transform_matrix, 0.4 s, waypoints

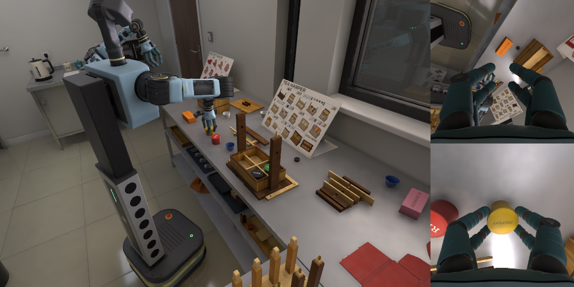R 470 -42 40, 5 11 -99, 39 91 12, 40, tips 19 -27 132, 19 29 132, -19 28 132, -19 -27 131. L 412 298 400, 23 -18 -96, 93 32 16, 22, tips 19 19 131, 19 -19 131, -19 -19 131, -19 19 131. Base. Camera -385 -992 753, 57 61 -54, 69 -72 -9
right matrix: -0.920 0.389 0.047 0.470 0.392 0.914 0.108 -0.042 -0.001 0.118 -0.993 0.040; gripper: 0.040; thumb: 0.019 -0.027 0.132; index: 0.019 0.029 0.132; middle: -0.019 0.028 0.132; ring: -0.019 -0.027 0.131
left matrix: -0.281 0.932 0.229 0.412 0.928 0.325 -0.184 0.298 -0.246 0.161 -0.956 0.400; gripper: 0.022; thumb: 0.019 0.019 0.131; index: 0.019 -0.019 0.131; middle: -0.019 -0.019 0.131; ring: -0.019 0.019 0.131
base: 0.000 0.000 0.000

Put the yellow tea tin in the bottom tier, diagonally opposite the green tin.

right matrix: -0.920 0.389 0.047 0.469 0.392 0.914 0.109 -0.042 -0.001 0.119 -0.993 0.063; gripper: 0.021; thumb: 0.019 -0.015 0.128; index: 0.019 0.011 0.126; middle: -0.019 0.010 0.126; ring: -0.019 -0.010 0.126
left matrix: -0.281 0.932 0.230 0.412 0.928 0.325 -0.183 0.298 -0.245 0.162 -0.956 0.400; ring: -0.019 0.020 0.131
